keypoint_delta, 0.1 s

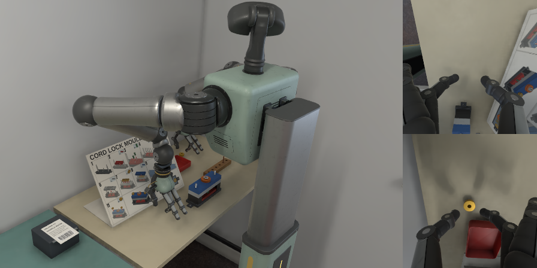R -27 966 1802, 0 100 0, 90 0 -44, 38, tips 0 -29 145, 23 102 129, 0 27 147, -23 103 129. L -86 925 1232, 0 100 0, -80 0 60, 42, tips 0 30 145, 23 -102 129, 0 -29 147, -23 -100 131. Base. Camera 1018, 3 44 90, 100 -8 0

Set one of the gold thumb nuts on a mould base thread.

R500505500496499502504499498t500500500i500500500m500500500r500500500 L500500500497500502504500497t500500500i500500500m500500500r500497497 B500500500
